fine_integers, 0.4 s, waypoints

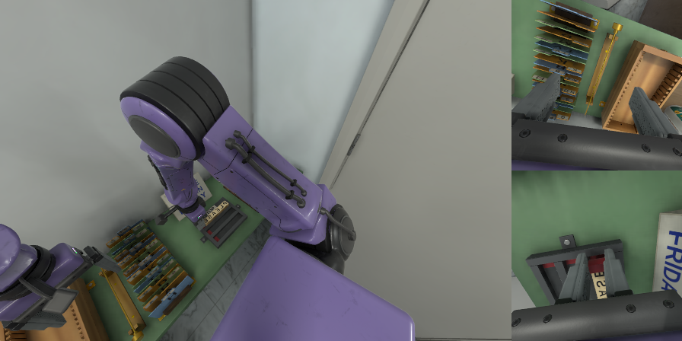R 434 -210 39, 0 0 -100, 99 -13 0, 23. L 420 59 212, 0 0 -100, 0 100 0, 94. Base. Head -58 46. Camera 93 -68 633, 37 -59 -72, -85 -53 0
43366,-20965,3862,-23612,-20707,-13,2283,41997,5893,21203,6,31415,4,9400,0,0,0,-10105,8023

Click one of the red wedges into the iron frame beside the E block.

43306,-21239,2689,-23619,-20713,-11,1283,41978,5897,21214,4,31412,3,9400,9,0,3,-10102,8023
